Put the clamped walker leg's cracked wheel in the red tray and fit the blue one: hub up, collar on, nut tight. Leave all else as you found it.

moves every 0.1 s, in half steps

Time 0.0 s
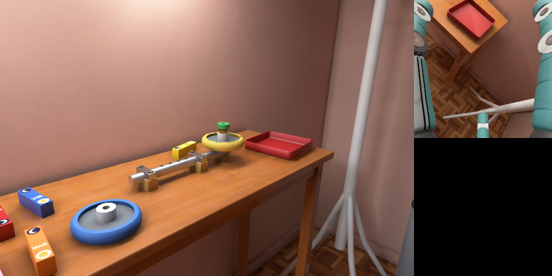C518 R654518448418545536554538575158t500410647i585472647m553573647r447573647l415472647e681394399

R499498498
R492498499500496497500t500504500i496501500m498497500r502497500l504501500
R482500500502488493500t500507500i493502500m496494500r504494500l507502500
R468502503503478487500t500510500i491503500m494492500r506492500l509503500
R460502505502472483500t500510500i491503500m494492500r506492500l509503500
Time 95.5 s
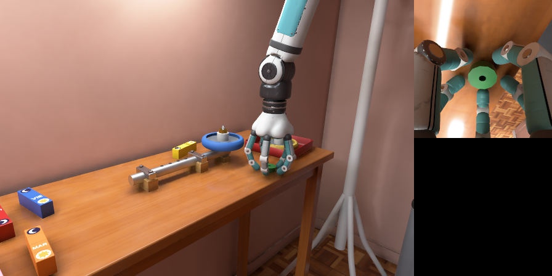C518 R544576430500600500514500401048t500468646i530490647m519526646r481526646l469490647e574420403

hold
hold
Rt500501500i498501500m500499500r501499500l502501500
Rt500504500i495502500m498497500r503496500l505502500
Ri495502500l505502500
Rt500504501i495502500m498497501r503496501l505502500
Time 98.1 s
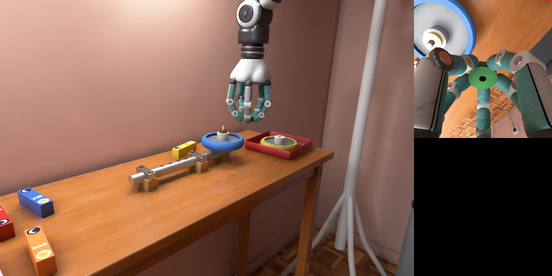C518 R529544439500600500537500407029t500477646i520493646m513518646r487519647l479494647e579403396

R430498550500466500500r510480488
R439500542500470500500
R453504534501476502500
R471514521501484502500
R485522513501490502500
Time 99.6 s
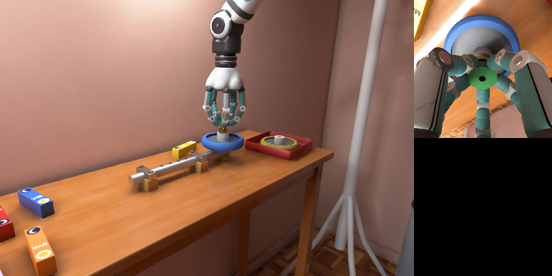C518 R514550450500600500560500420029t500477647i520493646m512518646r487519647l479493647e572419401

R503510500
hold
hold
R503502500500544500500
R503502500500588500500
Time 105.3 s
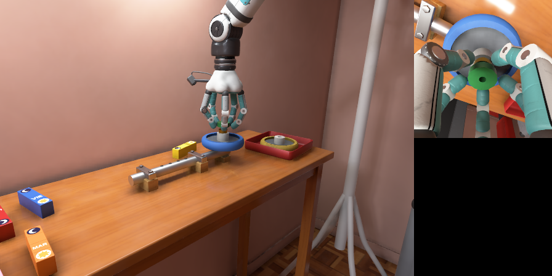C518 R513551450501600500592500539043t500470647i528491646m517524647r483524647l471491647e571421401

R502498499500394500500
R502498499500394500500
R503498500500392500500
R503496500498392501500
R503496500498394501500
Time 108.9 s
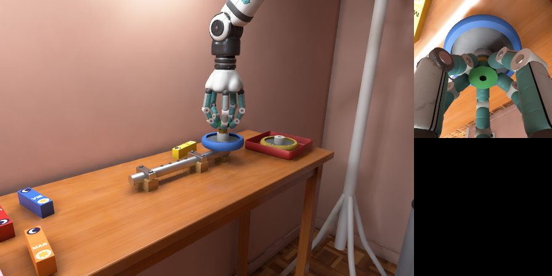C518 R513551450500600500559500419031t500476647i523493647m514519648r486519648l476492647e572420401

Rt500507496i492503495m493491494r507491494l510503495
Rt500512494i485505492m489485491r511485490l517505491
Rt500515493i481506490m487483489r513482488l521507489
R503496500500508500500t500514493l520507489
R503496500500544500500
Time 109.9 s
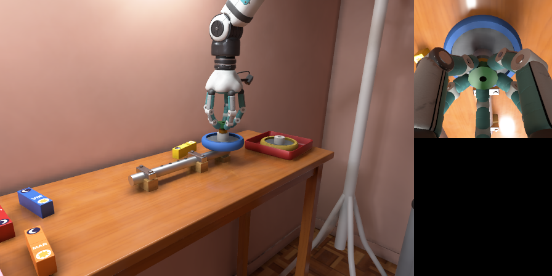C518 R513551450500600500473500404028t500478646i522493646m514518646r487517647l478493646e572421401

R503496500500608500500
R503496500500608500500
R503496500500608500500
R503496500500606500500i482505490m486485489
R503496500500606500500
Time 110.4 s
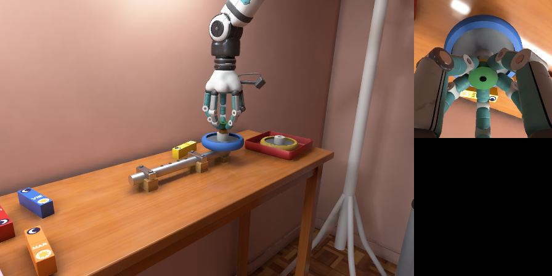C518 R513551450500600500405500470028t500478646i522493646m514518646r487517647l478493646e572421401

R503496500500608500500
R503496500500608500500
R502496499500608500500
R502496499500608500500
R502496499500606500500
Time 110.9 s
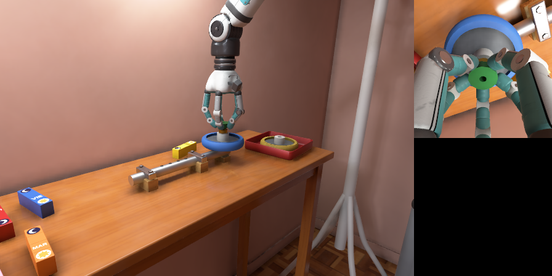C518 R513551450500600500430500571028t500478646i521493646m514518646r487517647l478493646e571421401

R502496499500606500500
R502496499500608500500
R503496500500608500500
R502496499500608500500
R502496499501608502500
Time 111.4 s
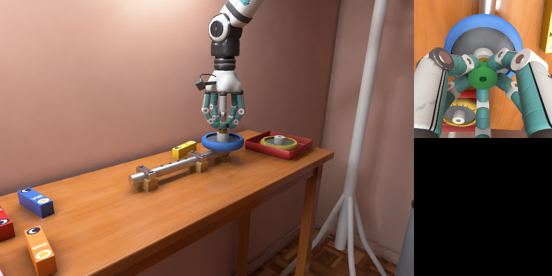C518 R513552450501600500521500598028t500478646i521493646m514518646r487517647l478493646e571421401

R502496499501608502500
R502496499500606500500
R502496499500606500500
R502496499500608500500
R502496499500608500500
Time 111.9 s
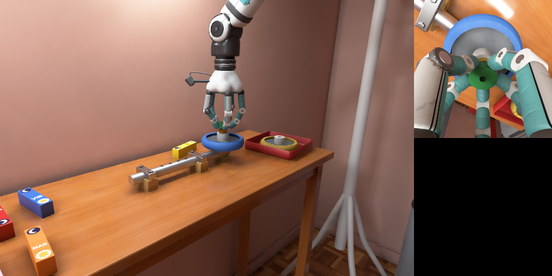C518 R513552450501600500593500536028t500478646i521493646m514518646r487517647l478493646e571421401

R503496500500608500500
R503496500501608502500i482504490m485485489l519507489
R502498499501606502500
R502496499500578500500
R503496500500538500500
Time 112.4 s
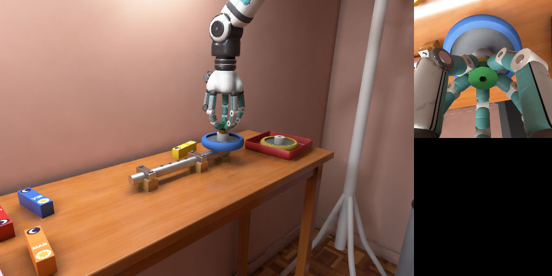C518 R513552450500600500589500454028t500478646i521493646m514518646r487517647l478493646e571421401

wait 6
R501494502
hold
hold
Rt500510495i487502494m489489493r509488493l514505493
Rt500503498i496501498m497497498r503496498l504501498
Rt500499500i501500500m501500500r500501500l499500500
R503496500
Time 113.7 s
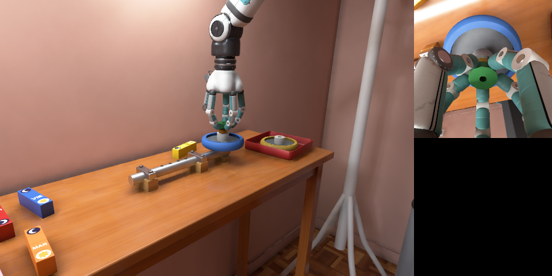C518 R513551450500600500588500453032t500476646i523493646m515520647r486519648l476493647e572421401

Rt500499500m500500499r500500499
Ri501499499m500500499r500500499l500500499
Rt500497499i503498499m501502499r498502499l498499499
Rt500495500i505498500m503505500r496505499l495498499
Rl496498500
Rm502503500r498503500
R503498500500490500500i501500501l500500501
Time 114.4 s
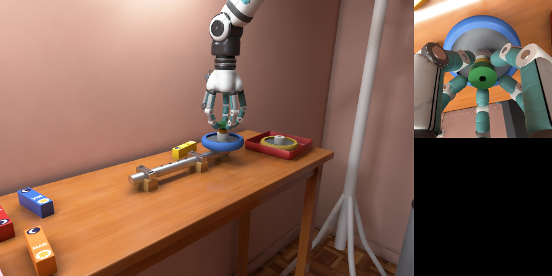C518 R513551450500600500588500453043t500471646i528491646m518524647r482524646l472491646e572420401

R503498500500452500500
R503498500500414500500
R502498499500396500500
R502498499500392500500
R504498499500392500500
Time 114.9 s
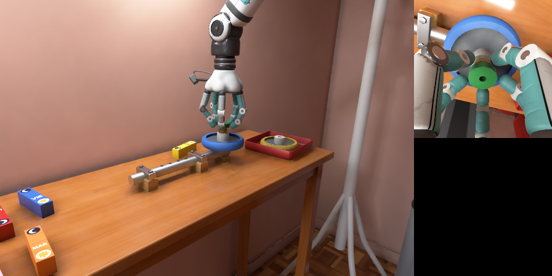C518 R513551450500600500599500514043t500471646i528491647m518524646r482524646l472491647e571421401

R504498499500392500500
R503498500500392500500
R503498500500394500500
R503498500500394500500
R503498500500392500500
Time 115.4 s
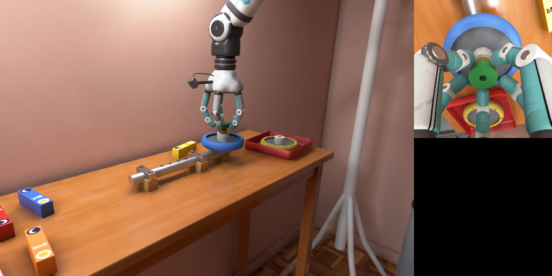C518 R513551450500600500533500594043t500471646i528491647m518524646r482524646l472491647e572420401

R503498500500392500500
R502498499499394498500
R502498499499394498500
R503498500500392500500
R503498500500392500500
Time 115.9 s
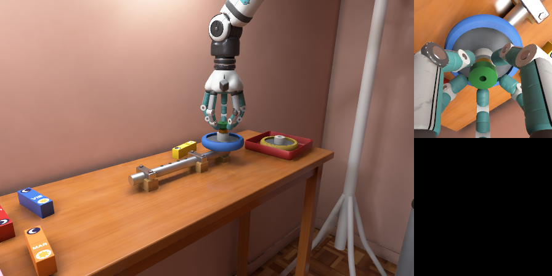C518 R513551450501600500439500579043t500471646i528491647m518524646r482524646l472491647e571421401

R503496500500392500500
R503498500500392500500
R503498500500394500500
R502498499500394500500
R502498499500392500500
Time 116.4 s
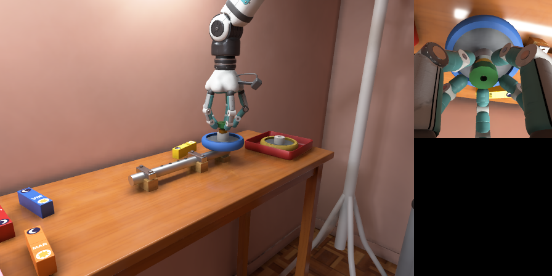C518 R513551450500600501400500492043t500471646i528491647m518524646r482524646l472491647e571420401

R503498500500392500500
R503498500500392500500
R503498500500394500500
R503498500500394500500
R503498500500392500500
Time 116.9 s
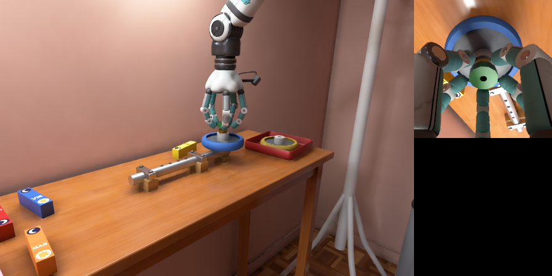C518 R513551450500600500452500412043t500471646i528491647m518524646r482524646l472491647e572420401

R502498499500392500500
R502498499500392500500
R503498500500392500500
R503498500500394500500
R503498500500426500500
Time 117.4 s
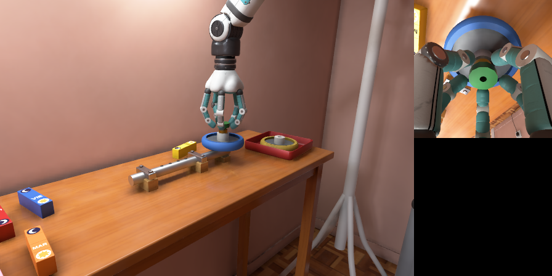C518 R513551450500600500539500408043t500471646i528491647m518524646r482524646l472491647e572421401

R503498500498468501500
hold
R504496499500500500500
hold
R502498499i499500500l502500500
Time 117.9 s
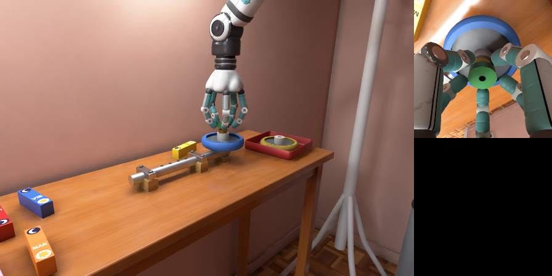C518 R513551450500600500560500420043t500471646i528491647m518524646r482524646l472491647e572420401

Rt500504500i496501500m498497500r502497500l505501500
Rt500505500i495502500m497497500r503497500l506502500
Rt500505500i495502500m497497500r503497500l506502499
Rt500505500i495502500m497496500r503496500l506502499
Rt500505500i495501500l501500500
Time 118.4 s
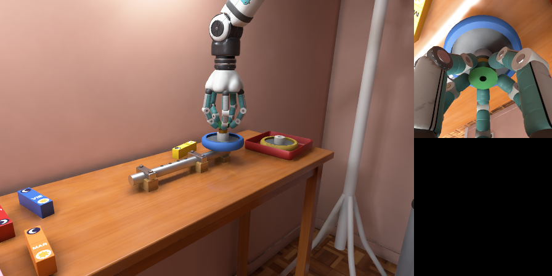C518 R513551450500600500560500420034t500476647i523493647m515521646r485521647l478493647e572421401

Rt500499500i499500499m498496500r499500500
Rt500502499i497501499m499499500r501498499l503501499
Rt500508497i490503495m495493496r506492496l511504495
Rt500513494i483506491m491488492r511486492l518506490
Rt500515492i479507488m489484489r513483489l522507487
R503498500500532500500l521506488
R503496500500574500500r512484490
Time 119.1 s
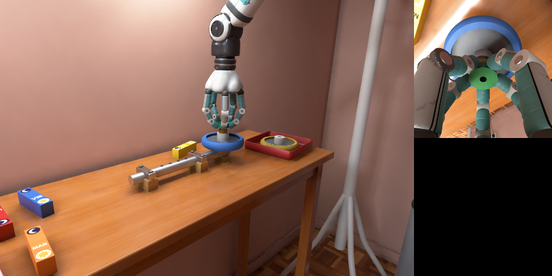C518 R513551450500600500553500415029t500479646i521493646m513518646r486520646l479494646e572421401

R504496499500600500500
R503496500500606500500r511483490l520505489
R502496499500608500500
R502496499500608500500
R502496499500608500500
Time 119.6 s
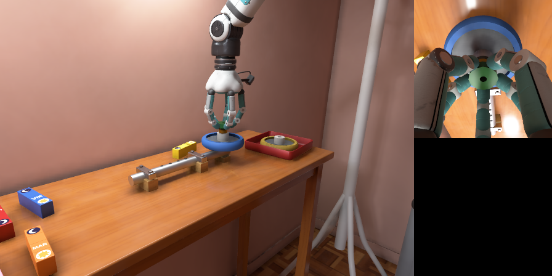C518 R513551450500600500460500408029t500478646i521493646m513518646r486519646l479494646e572421401

R502496499500608500500i481508489m488486490l521504489
R502496499500608500500
R502496499500606500500
R502496499500606500500
R503496500500608500500
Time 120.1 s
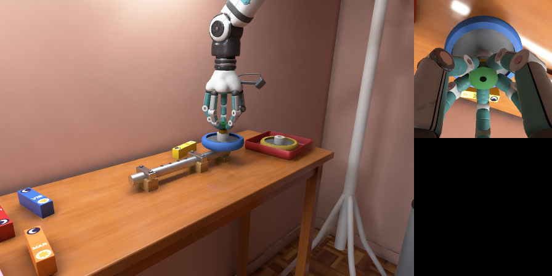C518 R513551450500600500404500473029t500478646i521493646m513518646r486519646l479494647e572421401

R501496502500608500500
R501496502500608500500
R501496502500608500500
R501496502500608500500
R501496502500608500500
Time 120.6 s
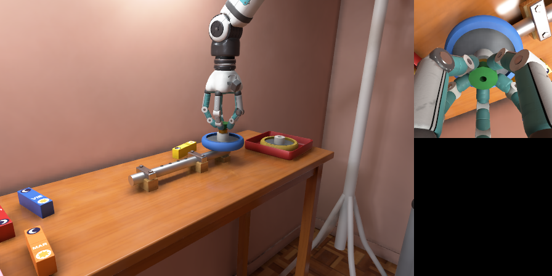C518 R513552450501600500432501573029t500478646i521493646m513518646r486519646l479493647e571421401

R503496500501608502500
R503496500501608502500
R503496500500608500500
R503496500500608500500
R503498500500606500500
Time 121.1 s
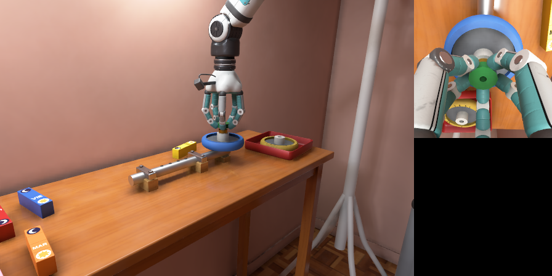C518 R513552450501600500525500597029t500478646i521493646m513518646r486519646l479493647e571421401

R503496500500606500500
R503496500500608500500
R503498500501608502500
R503496500501608502500
R503496500500608500500i482509490m489486491l521503489
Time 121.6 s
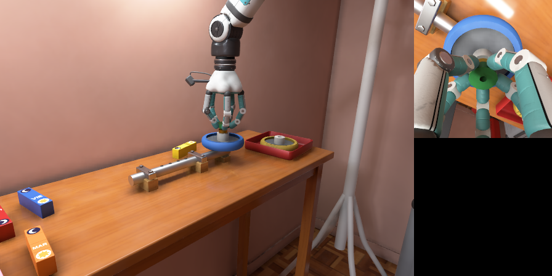C518 R513552450500600500595500532029t500478646i521493646m513518646r486519646l479493647e571421401

R503498500500608500500
R503498500500608500500
R503496500500590500500
R503496500500550500500
hold
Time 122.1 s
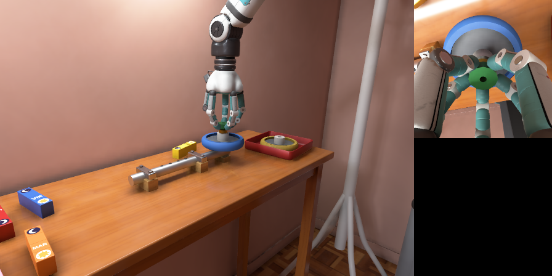C518 R513552450500600500589500454029t500478646i521494647m513519646r486519646l479493647e571421401

hold
Rt500512494i484506491m491487492r510486491l518504490
Rt500505498i493503497m496494497r504494497l508502497
Rt500499500i500500501m500501500r500500501l500500501
Ri501500500r500501500l499500500
Rm500500499
Rt500500499i501500499m500500499r500500499l500500499
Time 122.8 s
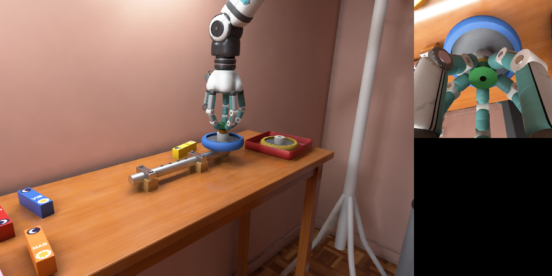C518 R513551450500600500588500453033t500476647i523493647m514520646r485521647l477493647e572421401

Rt500498499i502500499m501501499r499501499l499499499
Rt500494499i506498499m504504500r497504499l494497499
R504498499t500494501i505498500r497504500
Rt500497501m503503501r498503500l496499500
R503498500500498500500m501501501r500500501
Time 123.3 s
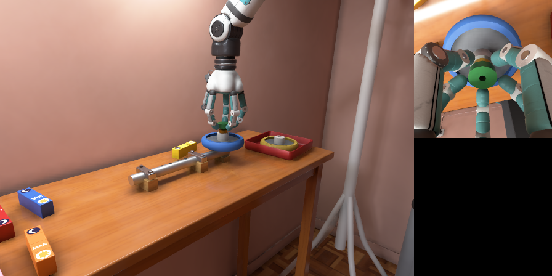C518 R513552450500600500588500453043t500471647i528491646m517524646r482525646l472491646e572421401

R502498499500466500500
R502498499500422500500
R503498500500398500500
R503498500500394500500
R503498500498394501500
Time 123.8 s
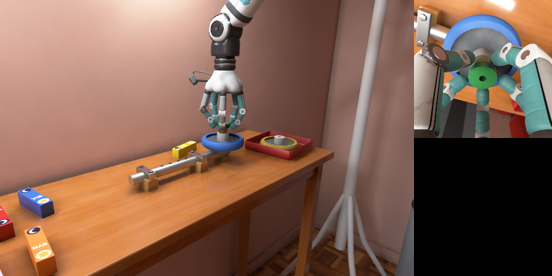C518 R513552450501600500596500527043t500471647i528491647m517524647r482524647l472491646e571421401

R503498500498392501500
R503498500500392500500
R502498499501392502500
R502498499500394500500
R503498500500394500500
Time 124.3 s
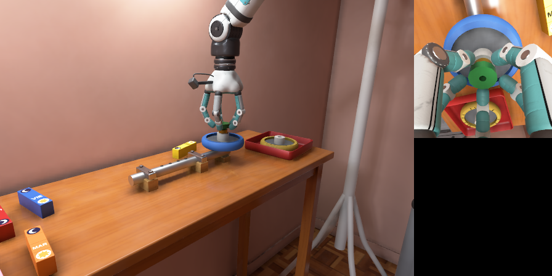C518 R513552450501600500530500596043t500471647i528491647m517524647r482524647l472491646e571421401

R503498500500392500500
R503498500498392501500
R503498500498394501500
R503498500500394500500
R503498500500392500500
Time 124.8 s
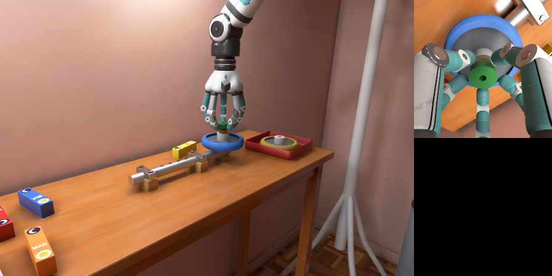C518 R513552450500600500436500577043t500471647i528491647m517524647r482524647l472491646e571421401

R502498499500392500500
R504498499500392500500
R504498499500392500500
R503498500501394502500
R502498499501394502500
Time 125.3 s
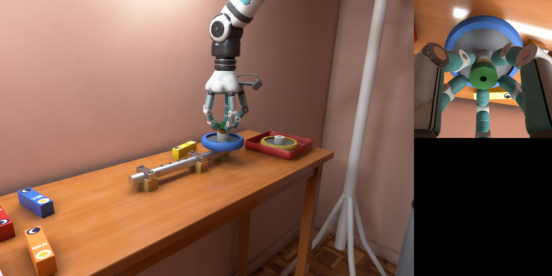C518 R513552450500600500401500488043t500471647i528491647m517524647r482524647l472491646e571421401

R502496499500392500500
R503498500500392500500
R503498500500394500500
R503498500500394500500
R502498499500392500500
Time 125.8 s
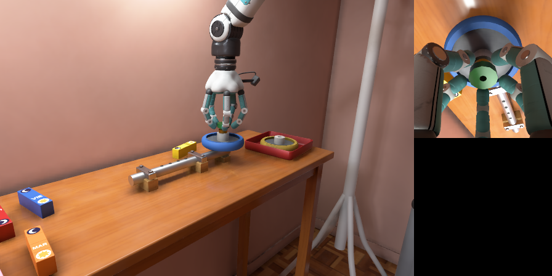C518 R513552450500600500447500415043t500471647i528491647m517524647r482524647l472491646e572421401

R503498500500392500500
R503498500500392500500
R503498500500394500500
R502498499500394500500
R502498499500412500500
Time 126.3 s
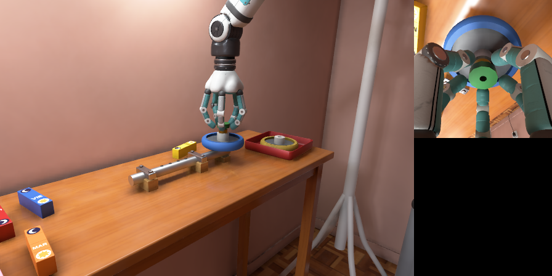C518 R513552450500600500549500413043t500471647i528491647m517524647r482524647l472491646e571421401

R503498500498454501500
hold
hold
R503498500501500502500
hold
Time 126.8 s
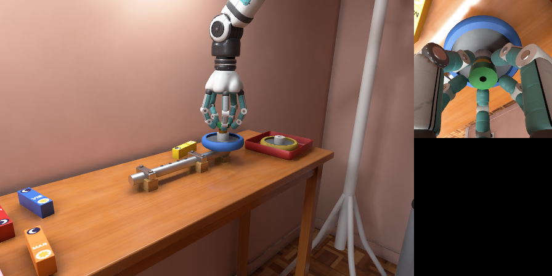C518 R513552450500600500560500420043t500471647i528491647m517524647r482524647l472491646e572421401

hold
Rt500504500i497501500m498497500r503497500l503501500
Rt500505500i495501500m497496500r504495500l505501500
Rt500505500m497496500
Rt500505500i495502500m497495500r504495500l505502500
Rt500505500i495502500m497495500r504495500l505502500
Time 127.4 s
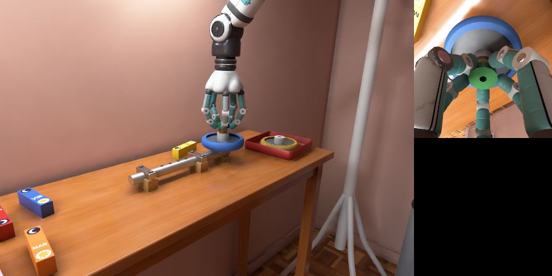C518 R513552450499600500560500420032t500476647i523492647m515521647r486520647l476492647e572421401

Rt500500499i495502500m500499499r501499499l505502500
Rt500504498i497501498m497496497r503495497l503501498
Rt500509495i490503494m492490493r508489493l510504494
Rt500514493i483505490m488484490r512483489l517506490
Rt500515493i481506489m487482489r513481488l519507489
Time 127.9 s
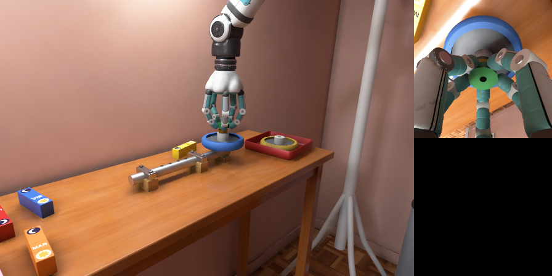C518 R513552450500600500560500420029t500478646i521493646m514519646r487518647l479493646e572421401

R502496499500520500500
R503496500500562500500i482506490
R503496500500594500500m486484490l518507490
R503496500500606500500
R502496499500606500500
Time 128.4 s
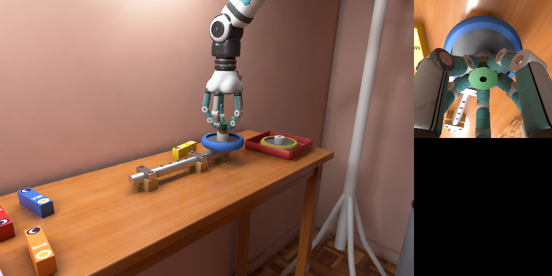C518 R513552450500600500505500400029t500478646i521493646m514519647r487518647l479493646e572421401

R502496499500608500500
R502496499500608500500
R503496500500608500500
R503496500500608500500
R503496500500608500500
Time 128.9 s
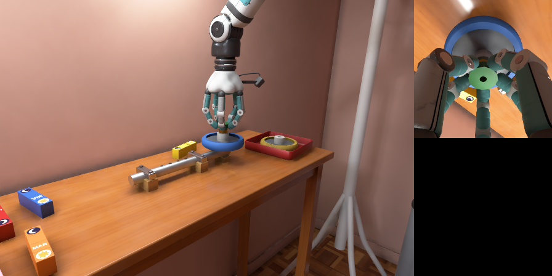C518 R513552450500600500419500442028t500478647i521493646m514518647r487518647l479492646e571421401

R502496499500606500500
R502496499500606500500
R503496500500608500500
R503496500500608500500
R503496500500608500500
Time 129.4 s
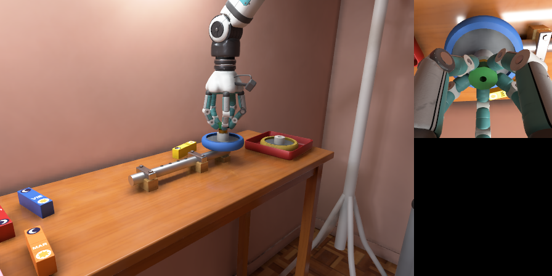C518 R513552450501600500407500536028t500478647i521493646m514518647r487518647l479492646e571421401

R503498500500608500500
R503498500500608500500
R503496500500608500500
R503496500500608500500
R503498500501608502500
